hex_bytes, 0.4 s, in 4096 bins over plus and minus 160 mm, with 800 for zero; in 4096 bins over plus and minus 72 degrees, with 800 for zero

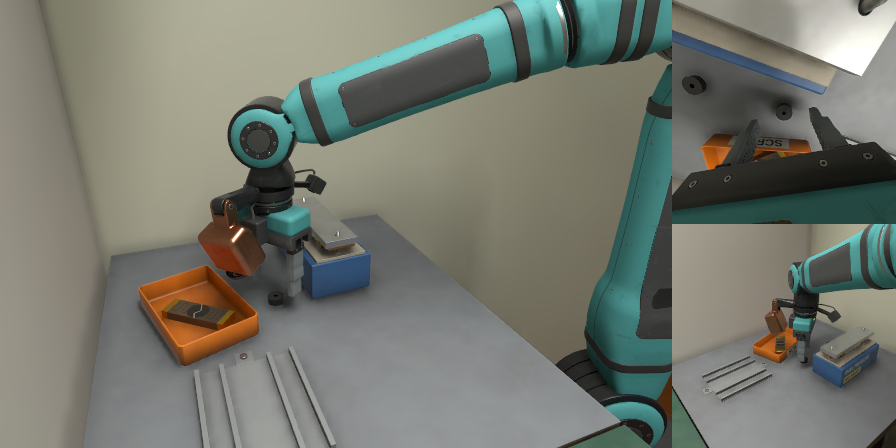R -93 358 581, -1 100 0, 83 0 -55, 68. Camera 402, 0 42 91, 100 0 0

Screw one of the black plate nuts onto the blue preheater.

7FF7FF7FB8018047FC611
